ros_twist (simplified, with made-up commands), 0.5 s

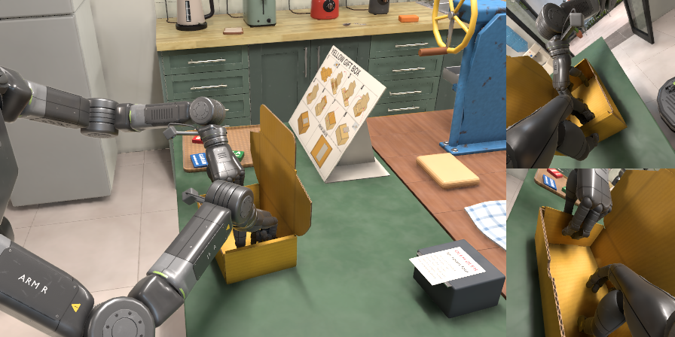R 515 2 17, 0 1 -100, 65 76 1, 48, tips 14 12 123, 24 76 125, 6 75 125, -10 42 60, -21 40 55. L 482 152 52, 0 -2 -100, -15 99 -2, 8, tips 15 -36 122, 24 -59 123, 6 -60 123, -10 -43 57, -22 -41 52. Base. Camera 331 -808 688, 20 85 -49, 97 -25 -3

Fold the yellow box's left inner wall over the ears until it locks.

right_twist: {linear: {x: 0.000, y: -0.001, z: 0.000}, angular: {x: 0.00, y: 0.00, z: 0.00}}
right_gripper: {position: 0.033}
right_thumb: {thumb_x: 0.000, thumb_y: 0.000, thumb_z: 0.000}
right_index: {index_x: 0.000, index_y: 0.000, index_z: 0.000}
right_middle: {middle_x: 0.000, middle_y: 0.000, middle_z: 0.000}
right_ring: {ring_x: 0.000, ring_y: 0.000, ring_z: 0.000}
right_little: {little_x: 0.000, little_y: 0.000, little_z: 0.000}
left_twist: {linear: {x: -0.001, y: 0.005, z: -0.010}, angular: {x: 0.58, y: 0.08, z: 0.00}}
left_gripper: {position: 0.000}
left_thumb: {thumb_x: 0.003, thumb_y: -0.016, thumb_z: -0.008}
left_index: {index_x: -0.003, index_y: 0.012, index_z: -0.003}
left_middle: {middle_x: -0.001, middle_y: 0.011, middle_z: -0.004}
left_ring: {ring_x: -0.002, ring_y: 0.000, ring_z: -0.001}
left_little: {little_x: -0.001, little_y: -0.002, little_z: -0.002}
cmd_vel: {linear: {x: 0.000, y: 0.000}, angular: {z: 0.000}}
